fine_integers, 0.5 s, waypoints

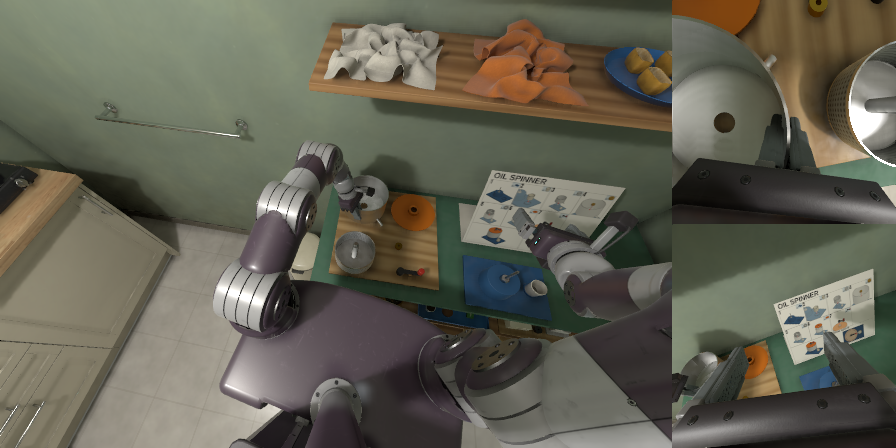R 403 -325 449, 87 -5 -50, -7 -100 -2, 94. L 526 101 68, -6 -39 -92, -99 17 0, 9. Base. Camera 5 20 926, 46 16 -87, 32 -95 0
40305,-32464,44882,26995,-1158,15700,9400,52626,10132,6819,18084,-21494,3782,904,0,0,0

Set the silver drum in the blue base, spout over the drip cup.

40300,-32482,44888,26988,-1152,15698,9400,47718,-1091,16578,21766,-18269,4357,0,0,4,1
